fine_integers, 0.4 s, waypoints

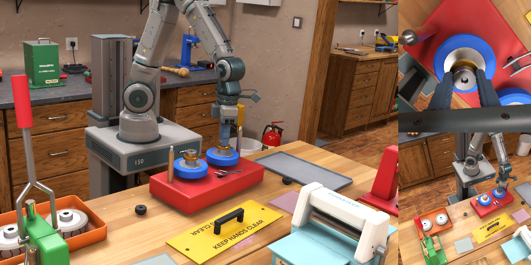R 424 82 141, 0 0 -100, 85 -52 0, 31. Base. Camera 1319 -788 599, -72 61 -33, 63 77 7
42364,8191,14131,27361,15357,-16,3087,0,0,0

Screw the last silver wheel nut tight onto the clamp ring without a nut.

42492,8246,14123,31372,1942,84,98,4,5,4
